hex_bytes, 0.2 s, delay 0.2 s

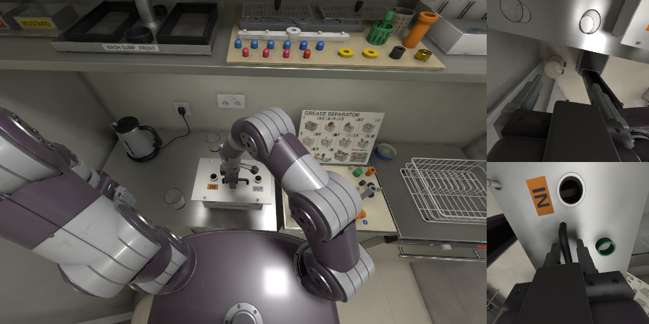R -42 727 382, 1 100 0, 5 0 100, 34. L -390 546 218, 0 100 1, 100 0 -3, 94. Base. Camera 903, 0 83 56, 100 0 0

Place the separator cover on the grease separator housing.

8028066E28097FD8099B5800800800800800800000800800800
